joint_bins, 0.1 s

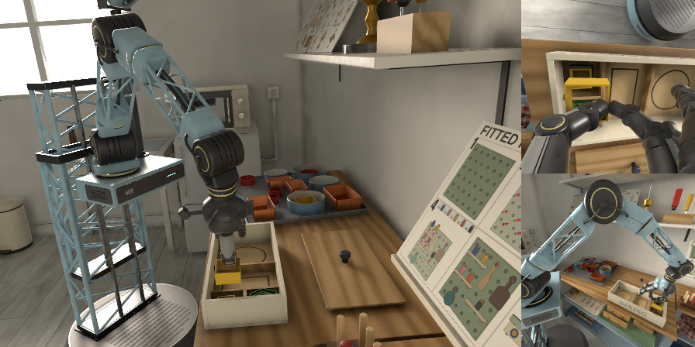R joints 28 42 10 87 0 62 -145, 728 -229 136, -12 17 -98, -56 80 20, 0, tips 0 -12 175, 30 95 176, 0 9 177, -30 95 176. Torso joints 429. Camera 1256 -890 604, -52 80 -30, 85 52 -6

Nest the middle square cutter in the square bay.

127 128 125 128 130 128 126 0 128 128 128 128 128 128 128 128 128 128 128 128 128
